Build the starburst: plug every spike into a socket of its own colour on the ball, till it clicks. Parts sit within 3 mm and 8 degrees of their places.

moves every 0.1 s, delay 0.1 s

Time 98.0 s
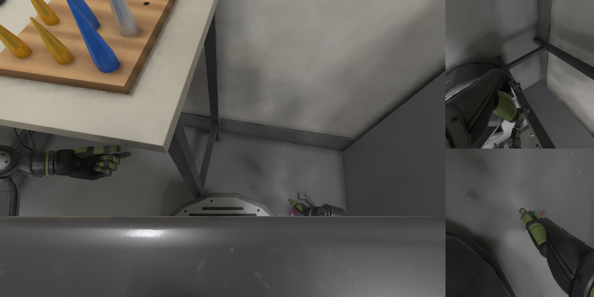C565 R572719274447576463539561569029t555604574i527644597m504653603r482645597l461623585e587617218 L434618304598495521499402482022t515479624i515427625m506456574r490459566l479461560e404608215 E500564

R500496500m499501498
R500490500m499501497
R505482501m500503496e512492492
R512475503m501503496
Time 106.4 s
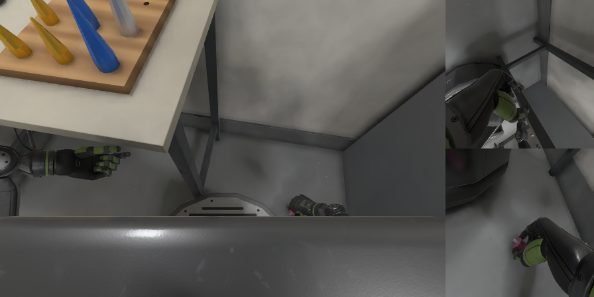C565 R583733285505599490428511568009t515532624i515569625m507544570r491540562l479540556e586620239 L434618304598495521499402482022t515479624i515427625m506456574r490459566l479461560e404608215 E500564

Rm500500497r500500497l500500498
hold
Rm500500497r499501497l500501498
hold
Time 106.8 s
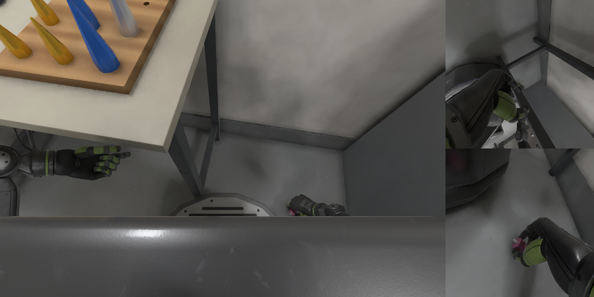C565 R583733285505599490428511568009t515532624i515569625m507544566r491540559l479540554e586620239 L434618304598495521499402482022t515479624i515427625m506456574r490459566l479461560e404608215 E500564

R502498499
R502495499m500501498r500501499l500501498
R501492500
R501490499
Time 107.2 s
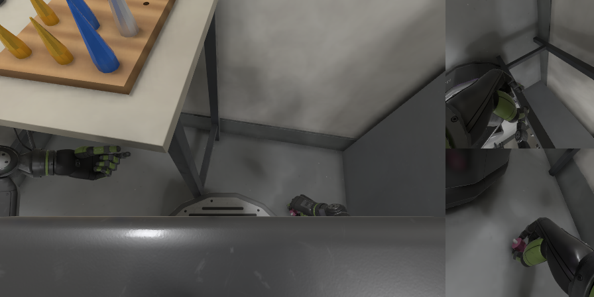C565 R584732284506599490428511568009t515532624i515569625m507544564r490541557l478541552e587620237 L434618304598495521499402482022t515479624i515427625m506456574r490459566l479461560e403608215 E500564

R500486500t502511497i502487497r500502499
R501482500
R501479500
R501476500
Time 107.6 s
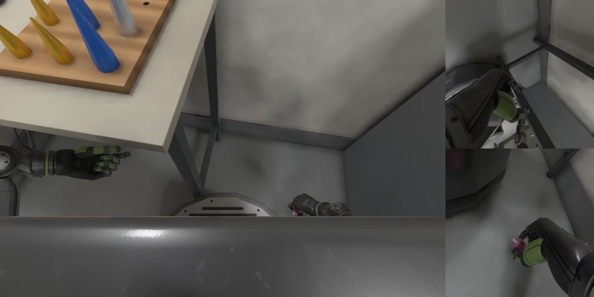C565 R584726284506599489427512568010t516532624i515569625m507545563r490543556l478542551e592617231 L434618304598495521499402482022t515479624i515427625m506456574r490459566l479461560e403608215 E500564

R500476500
R500478500
R500487500
hold
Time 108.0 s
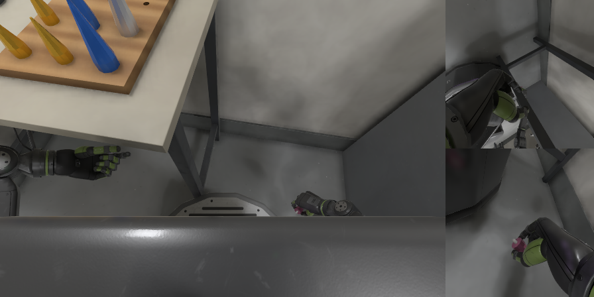C565 R584716284506599489427512568010t516532624i516569625m507545563r490543556l478542551e599612224 L434618304598495521499402482022t515479624i515427625m506456574r490459566l479461560e403608215 E500564

hold
hold
R503493508496500497500
R506485517492500493500
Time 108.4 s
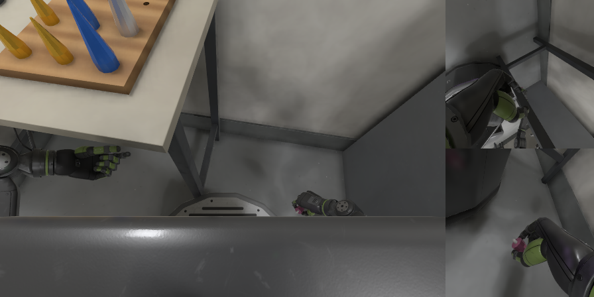C565 R584714285508599487428514567010t516532624i516569625m507545563r490543556l478542551e601611225 L434618304598495521499402482022t515479624i515427625m506456574r490459566l479461560e403608215 E500564

R510477527487501489500
R515472534485503485500
R522472538489507481500
R525475535496511478500
